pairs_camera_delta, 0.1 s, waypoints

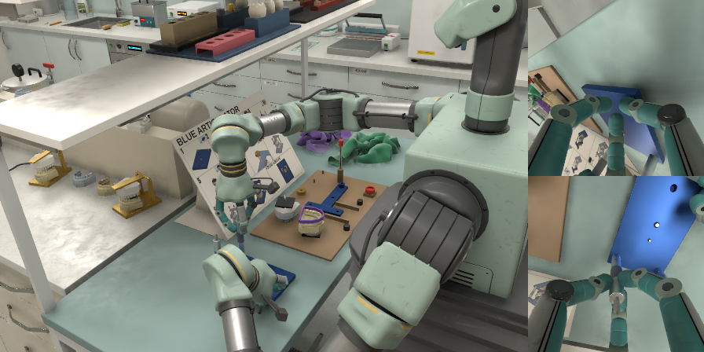R -59 120 1153, 6 88 48, -70 38 -61, 9, tips 0 -12 145, 14 3 145, -8 9 145. L 12 248 1062, 31 34 89, -27 93 -26, 11, tips 0 13 146, 12 -7 146, -12 -6 147. Base. Camera 763, -6 -87 -48

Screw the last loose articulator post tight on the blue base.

R: position x=+0 y=+0 z=-1 rotation rx=+0.6 ry=+8.2 rz=+4.4 grip=-1 thumb thumb_x=+1 thumb_y=+17 thumb_z=-10 index index_x=-30 index_y=-2 index_z=-17 middle middle_x=+15 middle_y=-25 middle_z=-17 | L: position x=+1 y=+5 z=+2 rotation rx=-0.2 ry=+0.1 rz=-0.2 grip=+11 thumb thumb_x=+0 thumb_y=+16 thumb_z=+4 index index_x=+0 index_y=+0 index_z=+0 middle middle_x=+0 middle_y=+0 middle_z=+0 | base forward=+0 left=+1 turn_left=+0.0
